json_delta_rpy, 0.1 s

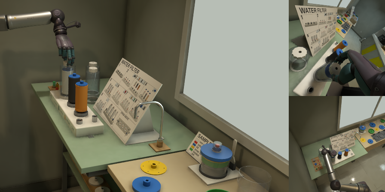R 595 120 233, 1 0 -100, 9 -100 0, 35, tips 12 20 124, 24 69 126, 6 70 125, -10 42 56, -22 41 51. Base. Camera 90 -1597 744, 46 82 -35, 89 -46 8

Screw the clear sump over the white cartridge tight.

{"arm": {"position": {"x": -0.4, "y": -0.1, "z": -0.3}, "rotation": {"roll": 0.2, "pitch": 0.3, "yaw": 9.0}, "grip": 0.40, "thumb": {"thumb_x": 0.1, "thumb_y": -2.5, "thumb_z": 0.1}, "index": {"index_x": 0.3, "index_y": 1.9, "index_z": 0.0}, "middle": {"middle_x": 0.0, "middle_y": 2.3, "middle_z": 1.2}, "little": {"little_x": -0.4, "little_y": 0.0, "little_z": 1.1}}}
